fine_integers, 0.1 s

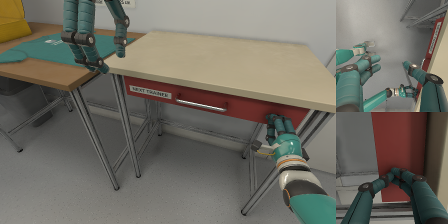R 640 -143 697, 99 15 -1, 1 -1 100, 0, tips 0 -4 145, 12 6 146, -12 5 146. L 416 222 930, -1 1 -100, 100 1 -1, 50, tips 0 34 145, 12 -33 146, -12 -33 147. Base. Head 20 40. Camera 188 29 1039, 72 26 -64, 34 -94 0
64012,-14295,69713,11494,13244,13271,0,0,-386,14501,1152,577,14633,-1152,457,14576,41644,22187,92988,-22037,-22271,-2,4999,0,3420,14546,1152,-3299,14626,-1151,-3280,14656,0,0,0,3509,6984

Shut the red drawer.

64460,-14367,69706,11496,13242,13278,0,0,-195,14458,1152,460,14592,-1151,433,14601,41679,22162,92972,-22030,-22275,5,4995,0,3409,14600,1151,-3319,14624,-1151,-3301,14655,10,14,1,3500,6981
